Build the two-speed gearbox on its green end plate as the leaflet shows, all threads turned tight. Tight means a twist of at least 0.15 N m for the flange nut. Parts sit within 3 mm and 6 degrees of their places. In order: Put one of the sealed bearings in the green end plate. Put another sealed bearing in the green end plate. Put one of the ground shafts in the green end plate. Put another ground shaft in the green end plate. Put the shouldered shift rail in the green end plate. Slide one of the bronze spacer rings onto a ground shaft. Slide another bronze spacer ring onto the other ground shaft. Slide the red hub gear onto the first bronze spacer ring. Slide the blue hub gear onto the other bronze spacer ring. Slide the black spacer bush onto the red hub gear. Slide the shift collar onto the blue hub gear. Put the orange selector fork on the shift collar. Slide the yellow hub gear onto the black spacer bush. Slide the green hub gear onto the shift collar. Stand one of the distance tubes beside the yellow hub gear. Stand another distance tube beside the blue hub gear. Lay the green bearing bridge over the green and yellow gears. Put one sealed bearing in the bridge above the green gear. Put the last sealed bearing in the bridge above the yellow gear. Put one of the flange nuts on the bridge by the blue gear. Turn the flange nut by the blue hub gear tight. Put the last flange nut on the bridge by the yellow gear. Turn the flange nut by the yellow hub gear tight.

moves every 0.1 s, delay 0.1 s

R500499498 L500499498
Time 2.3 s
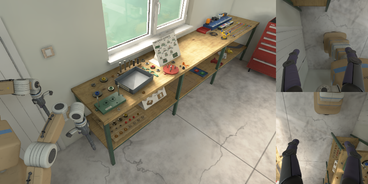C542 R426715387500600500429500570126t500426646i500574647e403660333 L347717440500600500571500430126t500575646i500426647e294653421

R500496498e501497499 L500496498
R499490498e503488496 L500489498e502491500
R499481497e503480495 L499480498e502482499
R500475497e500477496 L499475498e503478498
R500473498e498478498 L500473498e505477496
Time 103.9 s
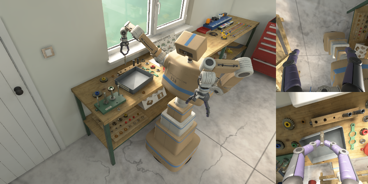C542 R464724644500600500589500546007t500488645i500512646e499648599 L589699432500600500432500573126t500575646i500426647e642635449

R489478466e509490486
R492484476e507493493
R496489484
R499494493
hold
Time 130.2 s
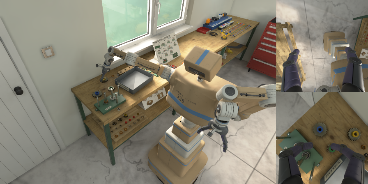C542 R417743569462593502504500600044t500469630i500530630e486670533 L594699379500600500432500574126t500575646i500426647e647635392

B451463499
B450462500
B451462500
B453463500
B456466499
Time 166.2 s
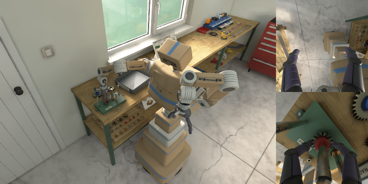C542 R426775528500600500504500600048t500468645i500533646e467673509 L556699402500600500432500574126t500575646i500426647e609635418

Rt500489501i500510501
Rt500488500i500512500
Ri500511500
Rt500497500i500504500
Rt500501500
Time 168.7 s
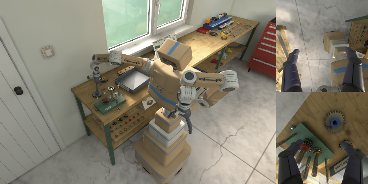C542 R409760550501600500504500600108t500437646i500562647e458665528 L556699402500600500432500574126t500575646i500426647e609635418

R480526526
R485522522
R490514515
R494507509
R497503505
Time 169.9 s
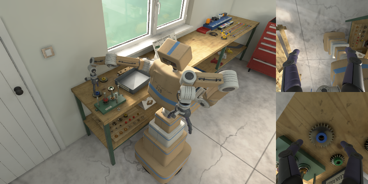C542 R399774563500600500504500600108t500437646i500562647e447679544 L556699402500600500432500574126t500575646i500426647e609635418

hold
R502497499
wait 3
R502505499500499500500
R502512499500498500500
R501518499500497500500
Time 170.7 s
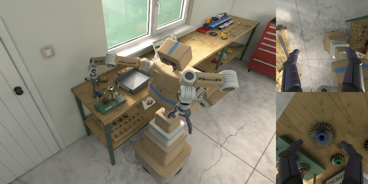C542 R399775563500600500503500600108t500437646i500562647e447680543 L556699402500600500432500574126t500575646i500426647e609635418

R501521499499497500500
R502518499
R502512500
R502506500
R502503500
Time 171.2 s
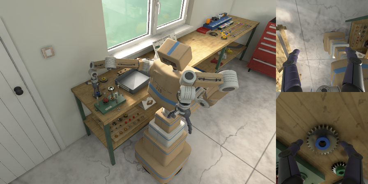C542 R399785562501600499500501600108t500437646i500562647e445687544 L556699402500600500432500574126t500575646i500426647e609635418

hold
hold
R501498500
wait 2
Rt500507500i500495500
Rt500513500i500489500
Ri500489500
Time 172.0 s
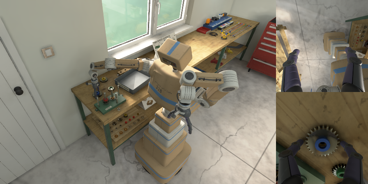C542 R399786562500600499500501600102t500441646i500560647e445688544 L556699402500600500432500574126t500575646i500426647e609635418

Ri500489500
Rt500499501
Rt500514501i500469498
Rt500530498i500450491
Rt500537495i500445487
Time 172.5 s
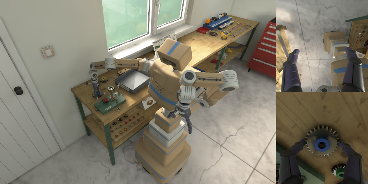C542 R399786563500600499500501600087t500447647i500551647e445688544 L556699402500600500432500574126t500575646i500426647e609635418

Rt500539493i500443482
Rt500540492
Ri500443481
Rt500541491i500442480
hold
R502496500
R503489500e502489498
R506479499
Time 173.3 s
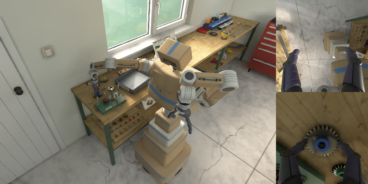C542 R399786562500600500500500600083t500450646i500549647e445688544 L556699402500600500432500574126t500575646i500426647e609635418

R516467497
R525460495
R532453492501501500500
R537451492
R538452492
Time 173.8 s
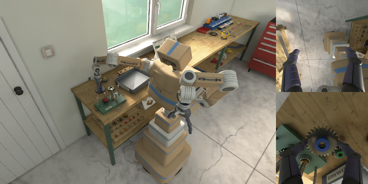C542 R411768560500600500501500600083t500450646i500549647e451673535 L556699402500600500432500574126t500575646i500426647e610635418

R538454493500501500500
R538454492e531468481
R539458492e533472482
R543470491501501499500e533480480
R546481491e532487478
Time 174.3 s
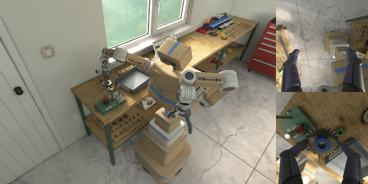C542 R431746555499600500502500600083t500450646i500549647e468656522 L556699402500600500432500574126t500575646i500426647e609635418

R544489491500501499500e528492480
R538493492e524496483
R528495495e518497488
R518496497e511498493
R511496499e507499496
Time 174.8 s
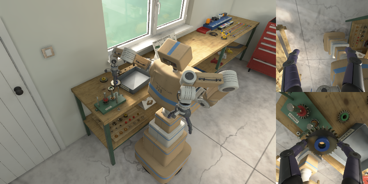C542 R450743551499600500503500600083t500450646i500549647e482652512 L556699402500600500432500574126t500575646i500426647e609635418

R506496500e504500498
Re502500499
hold
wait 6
R501497501
hold
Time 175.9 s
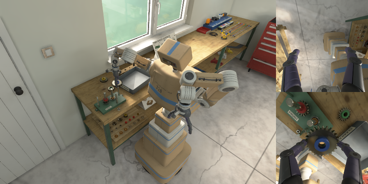C542 R452743551500600500503500600083t500450646i500549647e484652511 L556699402500600500432500574126t500575646i500426647e609635418

hold
hold
R496497496
R490499491
R484501487
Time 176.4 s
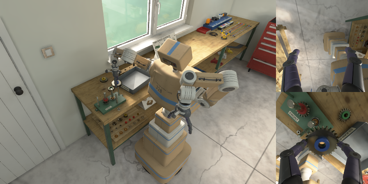C542 R450743550500600500503500600083t500450646i500549647e483652511 L556699402500600500432500574126t500575646i500426647e609635418

R480502484500499501500
R480502484e495505498
R484501487500499500500e495504500
R490503492e494505500
R496505496e495505499
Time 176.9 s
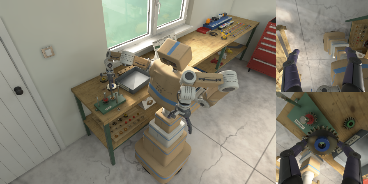C542 R440747542500600501501499600083t500450646i500549647e480655510 L556699402500600500432500574126t500575646i500426647e609635418

R499506499e496505499
R501505500e497505499
R502509500e495507498
R502515501e492510497
R501522501e489515497
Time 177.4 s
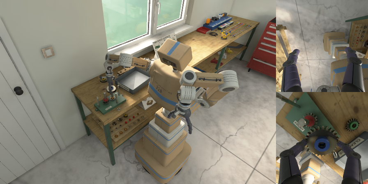C542 R439753541500600500501500600083t500450646i500549647e478659509 L556699402500600500432500574126t500575646i500426647e609635418

R501526501e488519496
R501527501e488519497
R501523501e490517498
R501517500e492514499
R502511500e495510499
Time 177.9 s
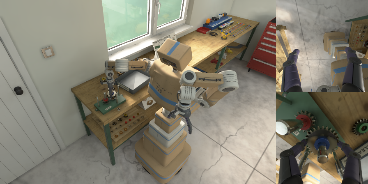C542 R439768542500600500501500600082t500450646i500549647e471669507 L556699402500600500432500574126t500575646i500426647e609635418

R501508501e496507499
R501507501e497507499
R501503501e498505500
R501501501e500503498
Re500501500
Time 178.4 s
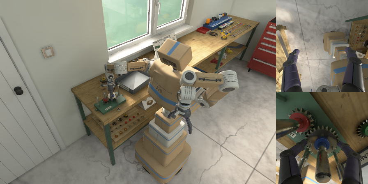C542 R439774542500600500501500600082t500450646i500549647e468673507 L556699402500600500432500574126t500575646i500426647e609635418

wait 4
R501499501
Rt500534495i500450487
Rt500514500i500476498
Rt500494501i500504501
Rt500489500i500511500
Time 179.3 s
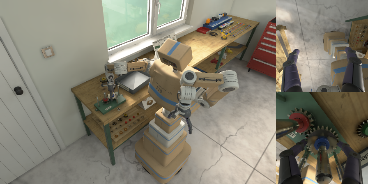C542 R439774542500600500501500600085t500448646i500549647e468674507 L556699402500600500432500574126t500575646i500426647e609635418

R501499500t500489499i500513499
Ri500512498
Rt500498500i500504499
Rt500501500
Ri500498500
hold
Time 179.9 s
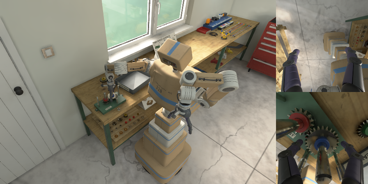C542 R439774542500600500501500600107t500438646i500562646e468674507 L556699402500600500432500574126t500575646i500426647e609635418

Rt500501500
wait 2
Re500495502
Re499487508
Re498481513
Re498479516
R501494501t500511500i500487500e501480513
